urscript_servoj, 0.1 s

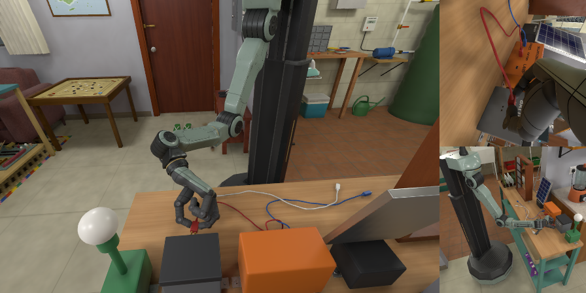R joints -9 23 84 59 -85 -134, 663 290 75, 63 52 -58, -65 76 0, 7, tips 21 37 129, 24 72 131, 8 53 79, -14 51 70. Torso joints 560. Base. Camera 837 583 557, -57 -62 -55, -73 68 -1
servoj([-0.1554, 0.4099, 1.4670, 1.0255, -1.4757, -2.3408])
rq_move(240)
set_thumb([0.021, 0.037, 0.129])
set_index([0.024, 0.072, 0.131])
set_middle([0.008, 0.053, 0.079])
set_ring([-0.014, 0.051, 0.070])
set_torso([0.560])
set_base([0.000, 0.000, 0.0000])

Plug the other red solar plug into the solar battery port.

servoj([-0.1556, 0.4086, 1.4664, 1.0251, -1.4736, -2.3414])
rq_move(255)
set_thumb([0.021, 0.041, 0.127])
set_index([0.024, 0.068, 0.129])
set_middle([0.008, 0.053, 0.080])
set_ring([-0.014, 0.050, 0.072])
set_base([0.000, 0.000, -0.0001])
